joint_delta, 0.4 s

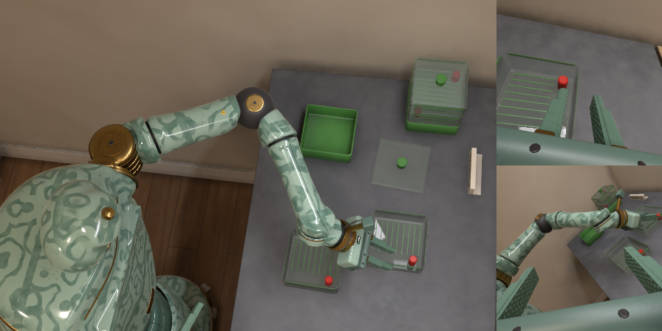R joints 51 33 -5 138 -113 92 -3, 383 -93 338, 23 94 -25, 86 -32 -40, 110. L joints 98 35 -106 93 -164 62 66, 685 170 90, 80 -4 -60, -6 -100 0, 30. Torso joints 291. Base. Camera 601 -384 1801, -14 39 -91, 98 18 -8

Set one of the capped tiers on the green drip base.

R495500500500500499497500 L513471475464503514535500 T502 B500500500
